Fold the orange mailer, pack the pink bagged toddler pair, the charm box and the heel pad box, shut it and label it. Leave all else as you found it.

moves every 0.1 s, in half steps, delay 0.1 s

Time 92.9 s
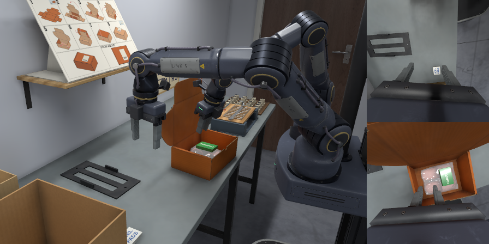C521 R520613519479595523562496578026e600519510 L474599454499600503580503440078e546531421

R540486551501464492500 L499532476503462499500
R540488549500464494500 L497532475502462501500
R540486549500464494500 L497532475504462502500
R542486550501464492500 L499532476504462502500
R542486550501464492500 L499532476502462501500
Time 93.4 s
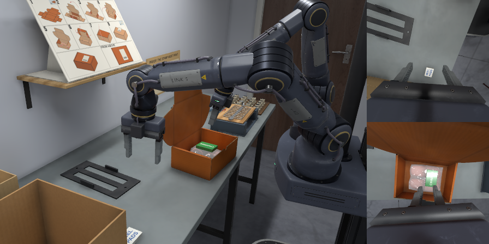C521 R531610532479597515531492595026e606508527 L473609447498600506596504473078e547533418

R540488549499466491500 L497530475502464501500
R540486551499464491500 L497530475503464499500e497516486
R540486549501464492500 L497530475504464500500
R542488550501464492500 L497532475504462502500
R542486550501464492500 L497532475502462501500
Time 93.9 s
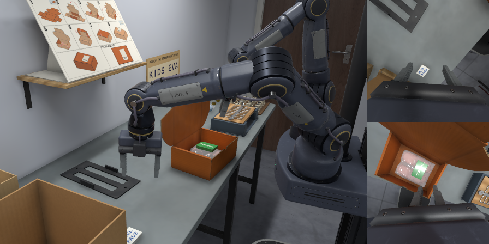C521 R541607545482598509497491600026e613502546 L472618440496600507600504507078e546536415

R541486552500464494500 L497532475502462501500
R540486551500464494500 L497530475502462501500
R538486550501464492500 L499530476502464501500
R535486551499464491500 L497530475504464502500
R536484554499464491500 L498532473504462502500
